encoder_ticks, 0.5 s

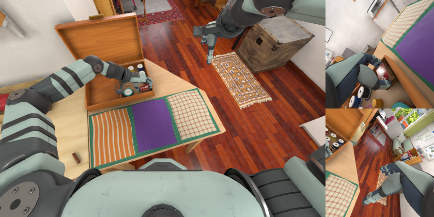R joints 151 30 58 112 65 -12 -12, 489 -144 1067, 0 0 -100, 100 0 0, 81, tips 13 -10 103, 18 89 104, 3 90 105, -11 90 102. L joints 77 41 94 84 45 -15 -118, 541 96 794, 4 -17 -99, -29 94 -17, 45, tips 12 -10 104, 21 -67 105, 5 -68 105, -9 -36 47. Torso joints 650. Base. Head 0 62. Camera 118 1 1364, 47 0 -88, 0 -100 0
3768,2394,2708,3322,2784,1910,1917,81,13,-10,103,18,89,104,3,90,105,-11,90,102,2927,2518,3121,3005,2555,1872,702,45,12,-10,104,21,-67,105,5,-68,105,-9,-36,47,650,0,0,2048,2047,2754

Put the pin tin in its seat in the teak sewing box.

3768,2394,2708,3321,2784,1909,1916,81,13,-10,103,18,89,104,3,90,105,-11,90,102,2925,2519,3118,3000,2551,1869,697,30,13,-28,101,20,-58,103,6,-60,103,-9,-36,47,650,0,0,2048,2047,2754
